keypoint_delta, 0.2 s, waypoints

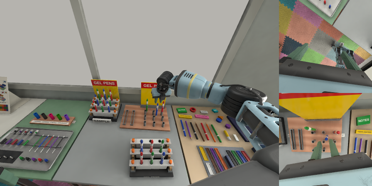R 128 475 557, -4 96 28, 99 0 14, 25. L -447 412 89, -1 100 0, 96 1 27, 110. Base. Head -16 36. Camera 648, 0 59 81, 100 0 0

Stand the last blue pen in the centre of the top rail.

R502501509499499500499499501 L500500501501500498501502498 B500499500 E500500
